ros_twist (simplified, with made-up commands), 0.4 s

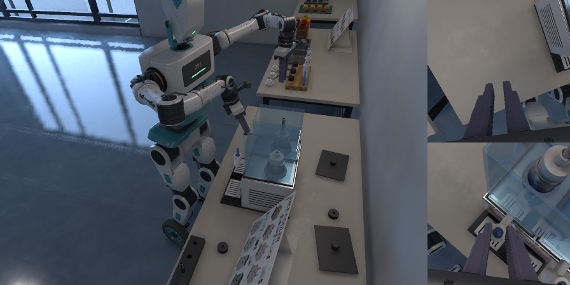R 395 -14 995, 24 25 -94, 74 -67 1, 22. L 420 300 1100, 0 0 -100, 0 -100 0, 16. Base. Camera 922 -961 1809, -47 62 -63, 83 56 -6

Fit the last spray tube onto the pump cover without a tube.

right_twist: {linear: {x: 0.011, y: -0.088, z: 0.108}, angular: {x: 0.00, y: 0.00, z: -0.26}}
right_gripper: {position: 0.038}
left_twist: {linear: {x: 0.000, y: 0.000, z: 0.000}, angular: {x: 0.00, y: 0.00, z: 0.00}}
left_gripper: {position: 0.016}
cmd_vel: {linear: {x: 0.000, y: 0.000}, angular: {z: 0.000}}
